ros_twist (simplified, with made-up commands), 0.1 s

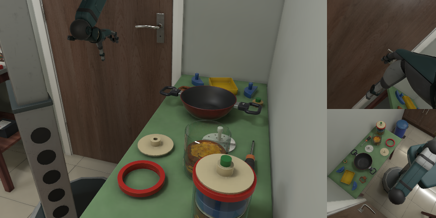R 278 181 188, 37 31 -88, 73 49 47, 96, tips 15 -12 123, 23 106 124, 6 106 125. Base. Camera -137 -974 531, 46 75 -48, 85 -52 0

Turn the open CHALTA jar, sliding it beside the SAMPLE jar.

twist: {linear: {x: 0.000, y: 0.000, z: 0.000}, angular: {x: 0.00, y: 0.00, z: 0.00}}
gripper: {position: 0.096}
thumb: {thumb_x: 0.001, thumb_y: 0.020, thumb_z: 0.010}
index: {index_x: 0.011, index_y: -0.031, index_z: 0.010}
middle: {middle_x: 0.001, middle_y: -0.020, middle_z: 0.000}
cmd_vel: {linear: {x: 0.000, y: 0.000}, angular: {z: 0.00}}
